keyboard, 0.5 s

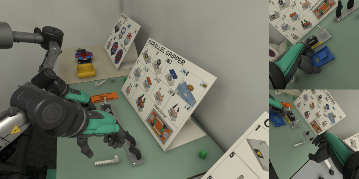R -82 362 296, -1 100 0, 66 0 75, 40, tips 15 19 124, 21 74 126, 4 74 125, -12 75 122, -28 77 109. L -201 503 562, 1 100 1, -92 1 -39, 41, tips 15 -8 125, 15 -86 126, 6 -43 74, -10 -40 66, -21 -39 59. Base. Camera 1342, 1 55 84, 100 -2 0

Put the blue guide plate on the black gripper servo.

L> x21 thumb 0 -13 -1 index 0 14 -1 middle 0 0 -2 ring 0 0 -1 little 1 0 -2
